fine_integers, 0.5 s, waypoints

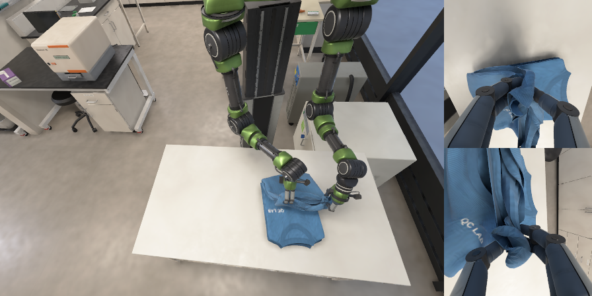R 510 -12 1010, 46 -4 -89, 85 -26 45, 1, tips 0 -9 144, 12 8 147, -12 9 147. L 544 171 1010, -9 1 -100, 91 -40 -8, 2, tips 0 19 143, 12 0 145, -12 0 145. Base. Camera 804 -296 1960, -56 1 -83, 13 99 -8
51031,-1194,100973,22108,16784,4950,90,0,-943,14400,1152,814,14684,-1152,900,14660,54431,17065,100964,-25839,-16871,1098,185,0,1877,14316,1151,8,14473,-1152,-45,14542,0,0,0

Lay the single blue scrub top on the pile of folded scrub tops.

52978,-880,100561,22317,16865,4809,0,0,1897,12703,1152,-1633,13340,-1152,-1423,13386,56596,17258,100549,-25826,-16876,1075,42,0,-745,13024,1152,1966,13271,-1151,2005,13237,7,2,2
